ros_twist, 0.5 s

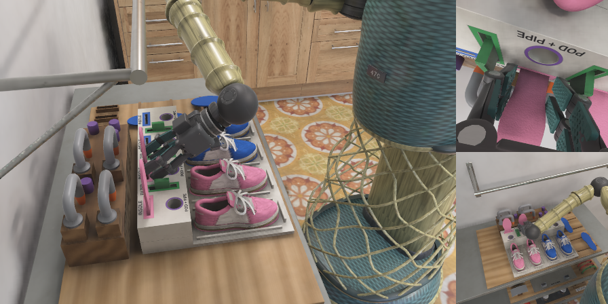R 784 -58 127, 77 -27 -57, 33 94 -1, 52. Base. Camera 971 645 721, -37 -69 -63, -88 47 0

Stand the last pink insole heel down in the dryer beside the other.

twist: {linear: {x: 0.000, y: -0.001, z: 0.000}, angular: {x: 0.00, y: 0.00, z: 0.00}}
gripper: {position: 0.067}
cmd_vel: {linear: {x: 0.000, y: 0.000}, angular: {z: 0.000}}
